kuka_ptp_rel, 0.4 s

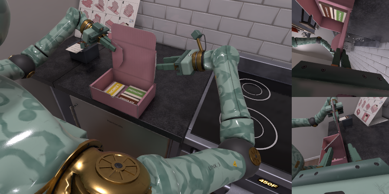R joints 68 40 -40 83 143 -88 153, 564 -136 182, 5 92 -38, 100 -8 -5, 48. L joints 68 24 -30 72 140 -105 -23, 579 91 181, -7 -93 -37, 100 -5 -5, 6. Torso joints 304. Base. Camera 14 -317 548, 67 30 -68, 43 -90 3

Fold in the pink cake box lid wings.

R: PTP_REL {A1 1.35, A2 -4.74, A3 -2.26, A4 0.01, A5 -2.98, A6 2.51, A7 0.70}
R: GRIP(43.8)
L: GRIP(4.7)
